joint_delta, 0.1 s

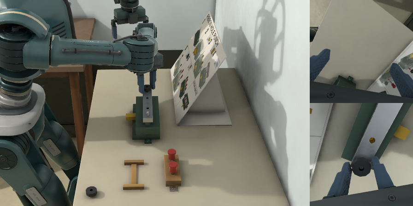R joints 82 -6 -101 81 -96 79 -38, 381 117 900, 0 0 -100, -80 -59 0, 38. L joints 92 85 -94 129 89 -88 -26, 323 338 992, -1 0 -100, 94 34 -1, 110. Torso joints 436. Base. Camera 356 -1261 1673, 3 85 -52, 100 -4 0

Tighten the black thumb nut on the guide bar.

R507498492498509494221500 B500500500
